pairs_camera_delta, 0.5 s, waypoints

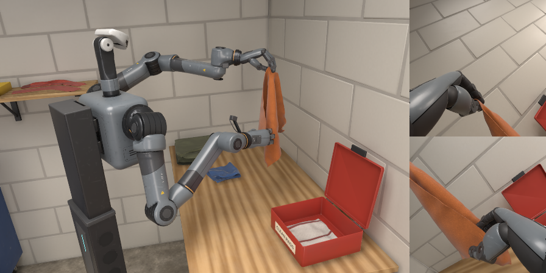R 239 -17 1341, 21 -13 97, 98 2 -21, 28, tips 16 24 123, 25 68 125, 6 69 125, -15 69 121. L 271 -269 1286, 74 66 11, -64 65 41, 0, tips 13 -42 124, 24 -49 124, 6 -50 126, -13 -48 121. Base. Camera 844, -6 -93 -37

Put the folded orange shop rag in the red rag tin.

R: position x=+0 y=+0 z=+0 grip=-17 thumb thumb_x=+0 thumb_y=+7 thumb_z=+0 index index_x=-2 index_y=-12 index_z=+0 middle middle_x=+0 middle_y=-11 middle_z=+0 ring ring_x=+0 ring_y=-10 ring_z=+0 | L: position x=+0 y=+0 z=+0 rotation rx=+0.0 ry=-0.1 rz=+0.0 thumb thumb_x=+10 thumb_y=-41 thumb_z=-24 index index_x=-2 index_y=+20 index_z=-11 middle middle_x=+0 middle_y=+15 middle_z=-9 ring ring_x=+0 ring_y=+0 ring_z=+0 | base forward=+0 left=+0 turn_left=+0.0
